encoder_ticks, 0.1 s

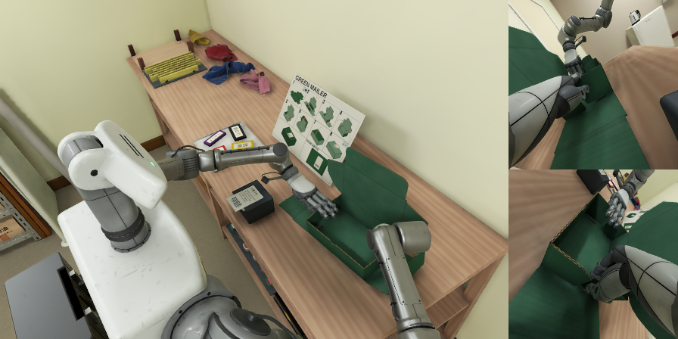R joints 40 38 -49 99 59 -61 -34, 648 -126 36, 23 -13 -96, 13 99 -10, 0, tips 18 45 133, 22 59 134, 6 59 134, -11 59 131. L joints 36 43 -42 80 113 -60 -74, 608 161 9, -2 -39 -92, -4 92 -39, 40, tips 31 -105 101, 28 -156 103, 5 -166 110, -19 -156 106. Torso joints 797. Base. Camera 47 -455 1016, 37 64 -68, 79 -60 -13
2500,2482,1487,3172,2720,1358,1661,0,18,45,133,22,59,134,6,59,134,-11,59,131,2461,2532,1576,2962,3329,1361,1207,40,31,-105,101,28,-156,103,5,-166,110,-19,-156,106,797,0,0,2048

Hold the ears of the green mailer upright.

2500,2481,1485,3167,2721,1358,1660,0,16,73,119,22,42,126,6,52,130,-11,56,130,2475,2509,1568,2920,3326,1348,1204,39,31,-105,101,30,-153,106,5,-166,110,-19,-156,107,797,0,0,2048
